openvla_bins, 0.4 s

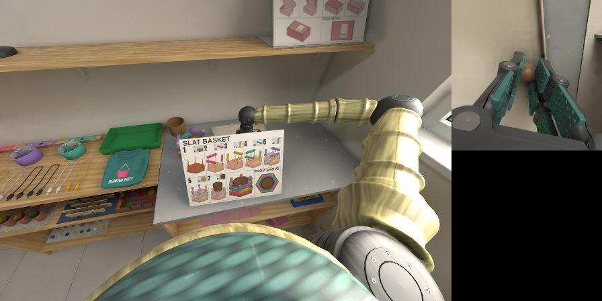R 100 1 850, 0 68 73, -23 71 -67, 17. Base. Head -20 47. Camera 655, 0 -68 -73

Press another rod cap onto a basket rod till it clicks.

125 116 116 128 128 128 0 128 128 128 128 128
